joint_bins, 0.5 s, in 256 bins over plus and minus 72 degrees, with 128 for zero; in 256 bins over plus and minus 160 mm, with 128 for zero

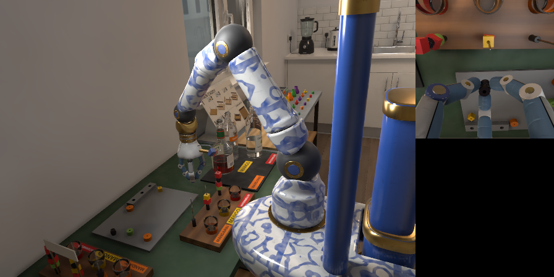R joints -2 24 -16 116 10 41 -81, 457 -85 148, 1 0 -100, 49 87 0, 14, tips 0 -15 147, 14 8 146, -12 7 147. Torso joints 535. Base. Camera -103 709 707, 48 -79 -39, -87 -48 -9

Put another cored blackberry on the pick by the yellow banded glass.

125 113 126 141 122 129 132 0 128 128 128 128 128 128 128 128 128 128 128 128 128
